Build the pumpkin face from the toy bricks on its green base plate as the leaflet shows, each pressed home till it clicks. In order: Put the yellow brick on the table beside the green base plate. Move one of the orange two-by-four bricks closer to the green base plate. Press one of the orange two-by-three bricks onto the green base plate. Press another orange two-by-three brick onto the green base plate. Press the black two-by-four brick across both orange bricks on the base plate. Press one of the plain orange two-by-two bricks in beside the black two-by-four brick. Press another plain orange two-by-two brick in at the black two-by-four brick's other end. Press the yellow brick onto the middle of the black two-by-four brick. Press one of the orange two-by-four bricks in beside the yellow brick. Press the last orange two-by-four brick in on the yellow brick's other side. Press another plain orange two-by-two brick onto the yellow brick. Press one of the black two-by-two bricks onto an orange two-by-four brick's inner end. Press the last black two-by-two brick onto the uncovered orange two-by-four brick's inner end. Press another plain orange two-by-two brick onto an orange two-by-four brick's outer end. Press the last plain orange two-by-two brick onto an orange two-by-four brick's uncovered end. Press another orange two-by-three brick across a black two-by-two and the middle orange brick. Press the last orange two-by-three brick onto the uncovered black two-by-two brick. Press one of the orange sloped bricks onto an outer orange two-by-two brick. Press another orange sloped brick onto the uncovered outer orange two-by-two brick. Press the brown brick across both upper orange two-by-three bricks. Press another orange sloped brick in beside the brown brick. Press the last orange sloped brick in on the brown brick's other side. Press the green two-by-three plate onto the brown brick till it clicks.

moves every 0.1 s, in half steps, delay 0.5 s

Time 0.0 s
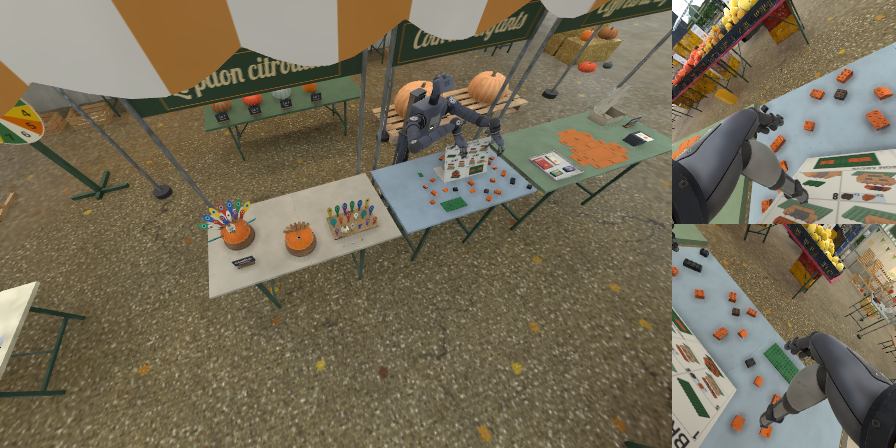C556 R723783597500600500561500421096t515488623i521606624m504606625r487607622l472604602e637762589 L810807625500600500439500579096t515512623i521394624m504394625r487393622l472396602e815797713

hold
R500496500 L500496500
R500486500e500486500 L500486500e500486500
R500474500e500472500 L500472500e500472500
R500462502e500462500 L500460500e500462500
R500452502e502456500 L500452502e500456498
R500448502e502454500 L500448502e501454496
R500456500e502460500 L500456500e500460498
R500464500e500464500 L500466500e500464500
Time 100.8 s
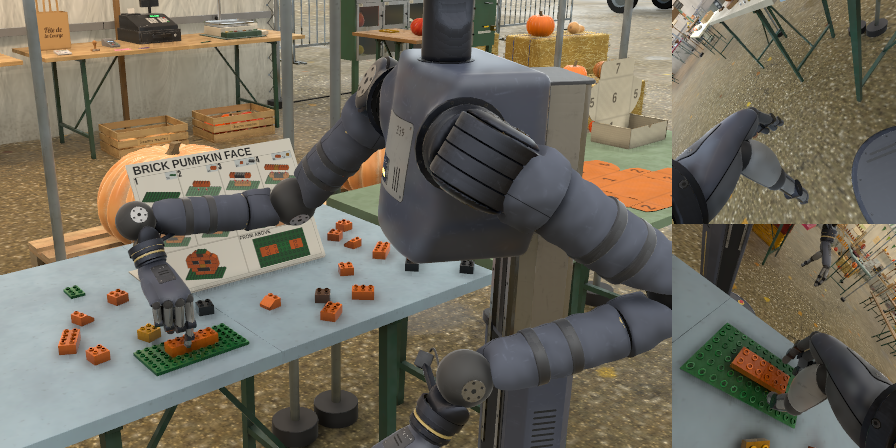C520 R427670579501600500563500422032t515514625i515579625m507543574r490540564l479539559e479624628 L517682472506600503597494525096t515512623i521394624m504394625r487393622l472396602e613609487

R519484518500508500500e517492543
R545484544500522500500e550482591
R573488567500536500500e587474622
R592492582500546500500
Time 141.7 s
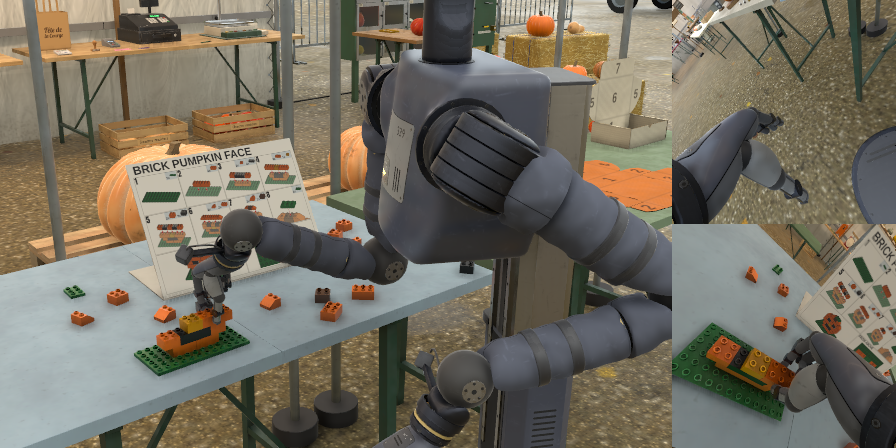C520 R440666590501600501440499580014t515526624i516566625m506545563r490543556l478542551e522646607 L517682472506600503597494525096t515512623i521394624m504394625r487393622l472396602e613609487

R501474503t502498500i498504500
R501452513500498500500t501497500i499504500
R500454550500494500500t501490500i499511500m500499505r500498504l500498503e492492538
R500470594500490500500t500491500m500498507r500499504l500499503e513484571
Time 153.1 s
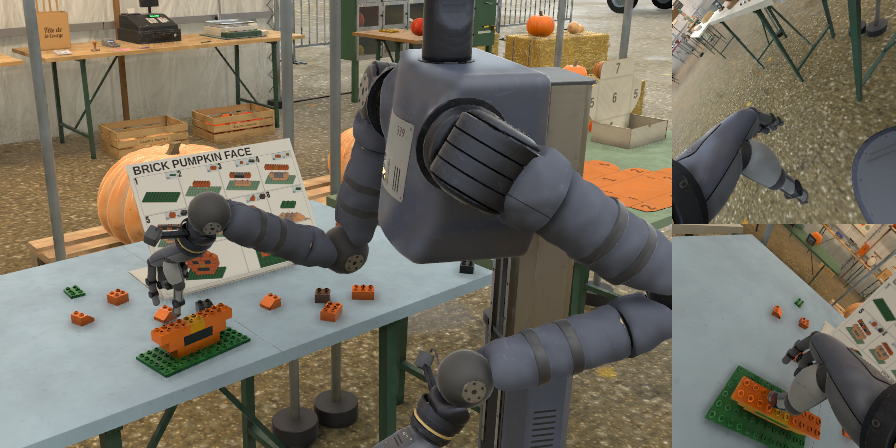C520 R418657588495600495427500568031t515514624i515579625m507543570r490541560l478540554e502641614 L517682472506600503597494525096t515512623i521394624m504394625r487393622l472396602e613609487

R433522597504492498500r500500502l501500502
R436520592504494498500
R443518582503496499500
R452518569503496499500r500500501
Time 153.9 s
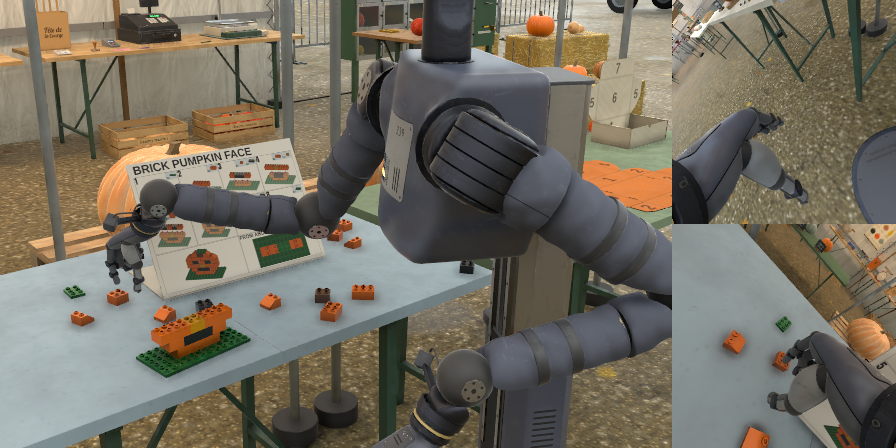C520 R391665627500600499421501561032t515514624i515579625m506544574r490541565l479539559e490630629 L517682472506600503597494525096t515512623i521394624m504394625r487393622l472396602e613609487

hold
hold
R501512498t500505500i500495500
R503526499
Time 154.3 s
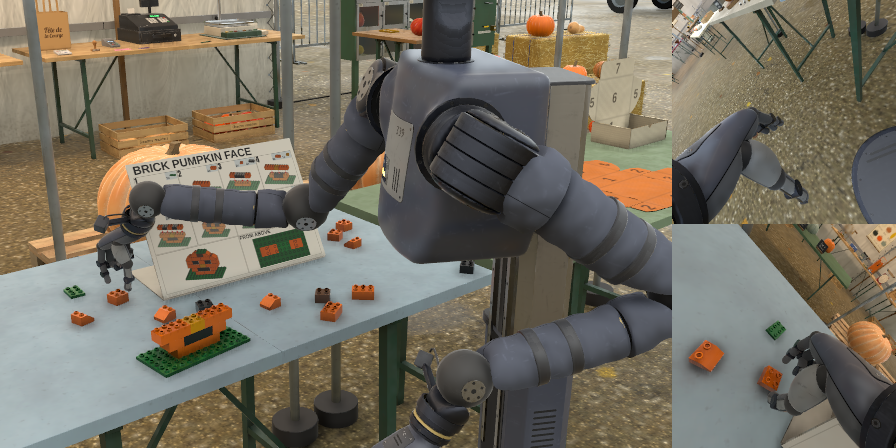C520 R384670637501600500420501560032t515514624i515579625m506544574r490541566l479539559e484626631 L517682472506600503597494525096t515512623i521394624m504394625r487393622l472396602e613609487

R503530499t500505500i500495500
R501526498t500504500i500495500
R501516498t500504500i500495500
R501508498t500504500i500495500
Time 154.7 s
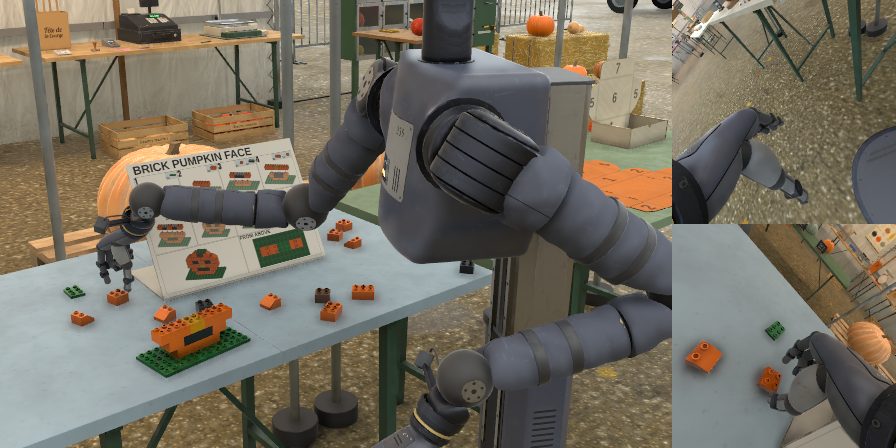C520 R384670637500600500420500560032t515515624i515579625m506544574r490541566l479539559e484627631 L517682472506600503597494525096t515512623i521394624m504394625r487393622l472396602e613609487

R500502500t500504500i500495500
Rt500504500i500495500
Rt500504500i500495500
Rt501512497i502488497m500500499r500500499l500500499
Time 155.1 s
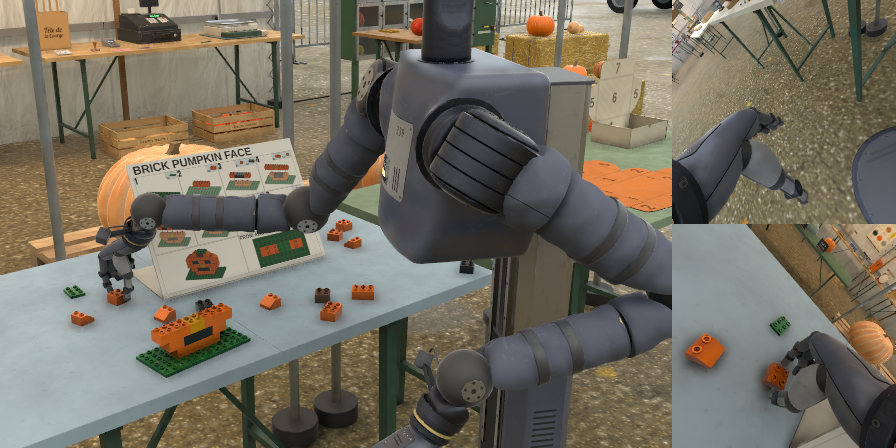C520 R384676637500600500420500560021t515521624i515571625m506543574r490541566l479539559e485628629 L517682472506600503597494525096t515512623i521394624m504394625r487393622l472396602e613609487

Rt502525492i504475491m500500497r500500497l500500497
R500496500t504536485i506466484
R502476497m500500497r500500497l501501497
R508454491t504536486i506465484m500500497r500500497
R530446469500502500500m500500497l501501498e518504512
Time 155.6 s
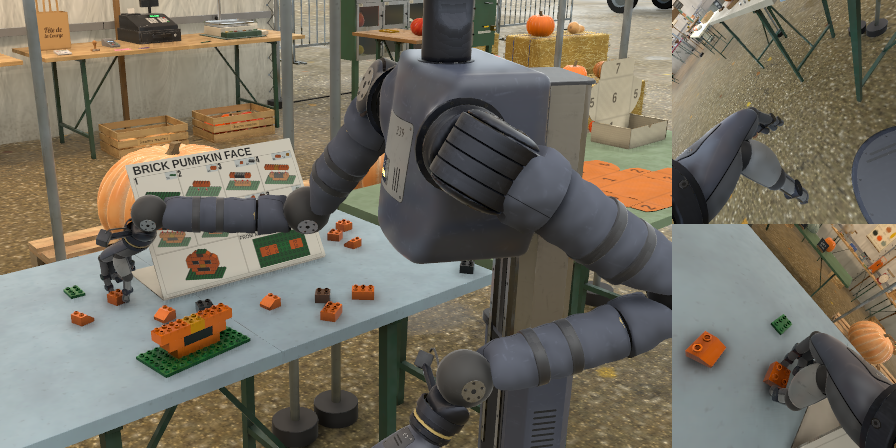C520 R384676637500600500420500560016t515524625i515568626m506543574r490541566l479539559e485628629 L517682472506600503597494525096t515512623i521394624m504394625r487393622l472396602e613609487

R551452445500506500500t504535485m500500497r500500497l500500498e532514507
R569462425500508500500
R576468414500508500500t504536485m500500497r500501497l500500498
R581472410501508498500
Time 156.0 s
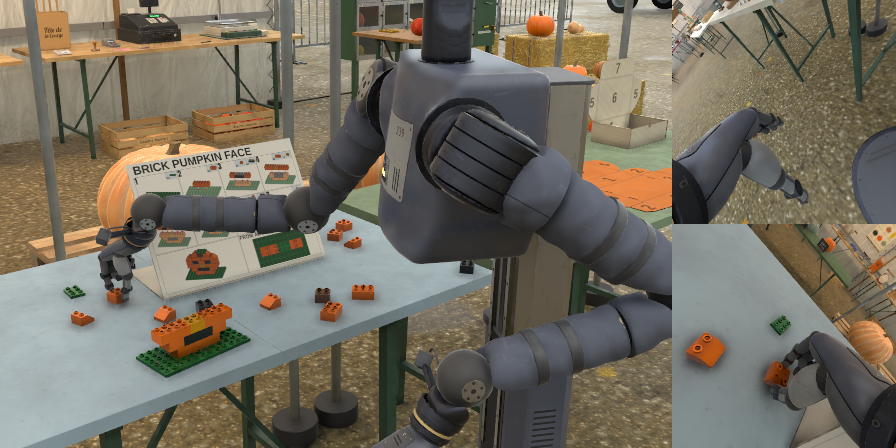C520 R384674637500600500420500560014t515527624i515566625m506544571r490541563l479540556e485628630 L517682472506600503597494525096t515512623i521394624m504394625r487393622l472396602e613609487

R581472410499508497500m500500497r500501498l500501498
R581474410499508497500
R581474410499508497500
R580474412501506498500m500501499r500501499l500501499e520520466
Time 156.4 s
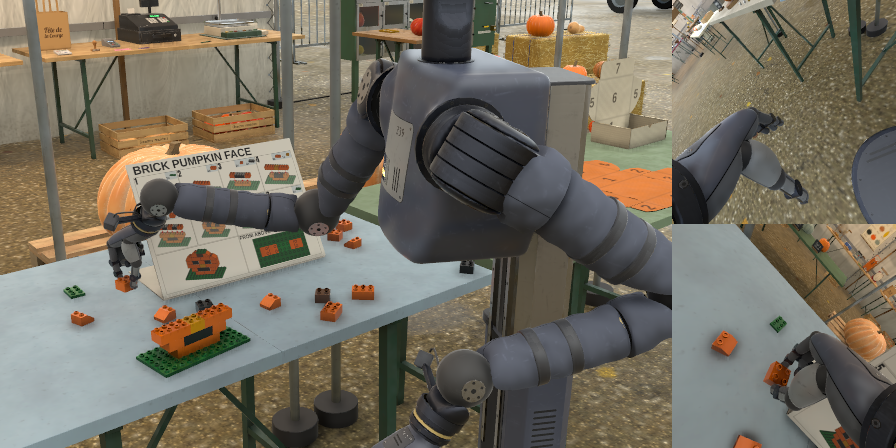C520 R396663624499600500422499563014t515527624i515566625m506544567r490541559l478540554e494632630 L517682472506600503597494525096t515512623i521394624m504394625r487393622l472396602e613609487

R574474417500504500500e515516467
R565478428498504499500e510514466
R556484437
R542496451
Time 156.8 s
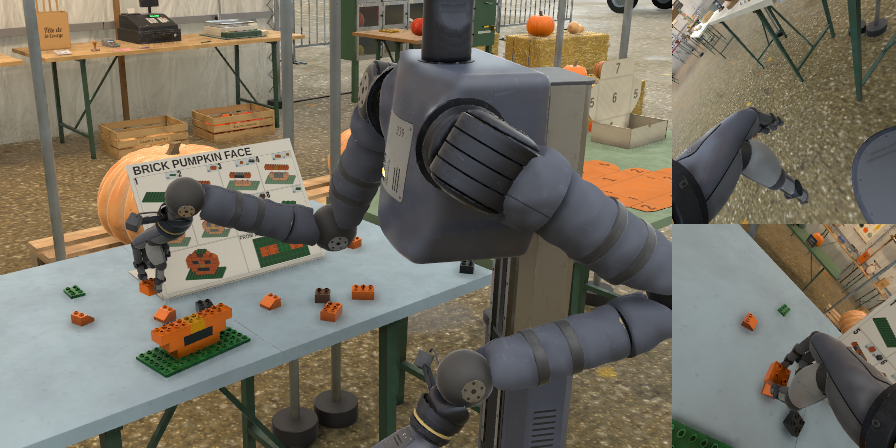C520 R411658608500600500426499567014t515526624i515566625m506544564r490542557l478541552e499636625 L517682472506600503597494525096t515512623i521394624m504394625r487393622l472396602e613609487

R529506467
R515508481
hold
hold
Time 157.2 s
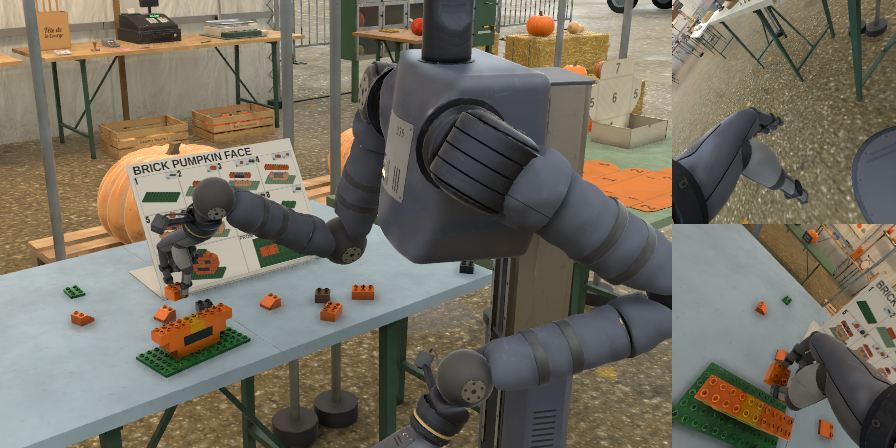C520 R427653591499600500428499570014t515526624i515566625m506545563r490542556l478542551e503640618 L517682472506600503597494525096t515512623i521394624m504394625r487393622l472396602e613609487

hold
R501508503
R501516503500498500500
R502522501
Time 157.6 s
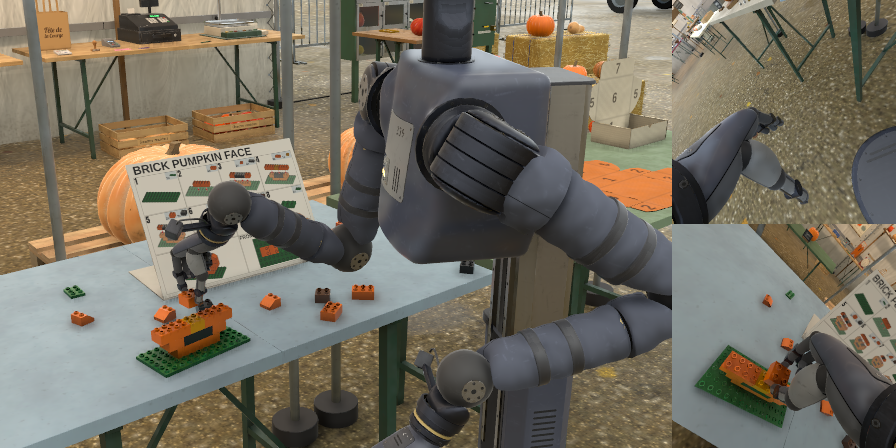C520 R434653583500600500428500570014t515526624i515566625m506545563r490542556l478542551e505642614 L517682472506600503597494525096t515512623i521394624m504394625r487393622l472396602e613609487

R500524500499498502500
R500520500
R500514500
R500510500t503535485
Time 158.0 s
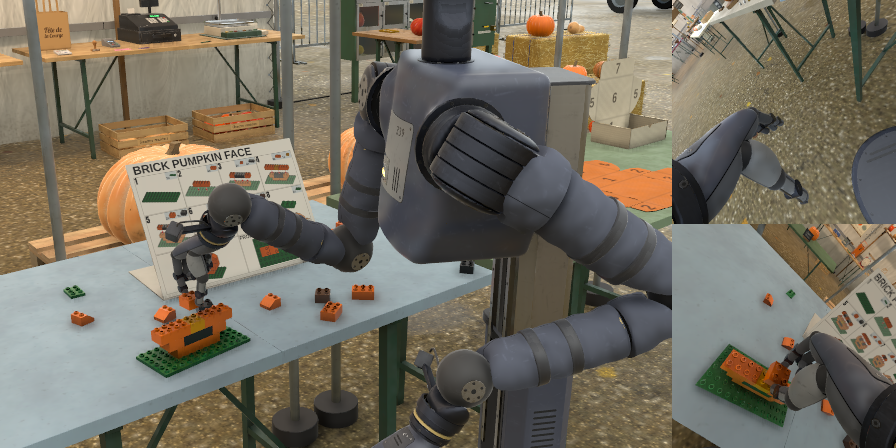C520 R434655584500600500428500569014t515526624i515566625m506545563r490542556l478542551e506642614 L517682472506600503597494525096t515512623i521394624m504394625r487393622l472396602e613609487

R500510500
R500512500
R500516500
R500518500
